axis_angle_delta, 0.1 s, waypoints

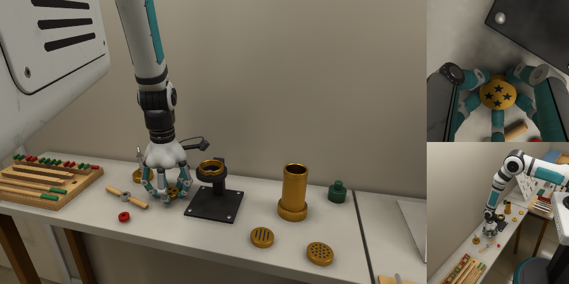R 548 -102 16, 0 0 -100, -67 74 0, 47, tips 0 -31 147, 29 -10 147, 19 26 147, -19 26 147, -29 -9 147. Base. Camera -67 -163 433, 90 -9 -42, -12 -99 -5

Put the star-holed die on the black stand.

position: 0.0 0.0 0.0; rotation: 0.52 0.20 -0.83 0.3; gripper: 3.0; thumb: 0.0 0.4 -0.1; index: -0.4 0.2 -0.1; middle: -0.3 -0.4 -0.1; ring: 0.3 -0.4 -0.1; little: 0.5 0.2 -0.2
base: 0.0 0.0 0.0
